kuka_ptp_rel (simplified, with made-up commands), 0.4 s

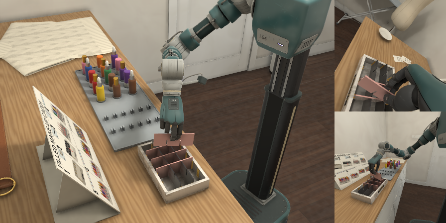R joints 40 29 -47 103 50 -71 -7, 538 -10 139, 7 -4 -100, 56 83 0, 0, tips 15 41 124, 23 54 125, 6 55 125, -10 42 56, -22 42 51. Torso joints 819. Base. Camera 1141 661 913, -52 -61 -60, -77 64 2

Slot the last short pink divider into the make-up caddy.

PTP_REL {A1 7.29, A2 -10.77, A3 -4.59, A4 -16.29, A5 7.34, A6 1.56, A7 -17.23}
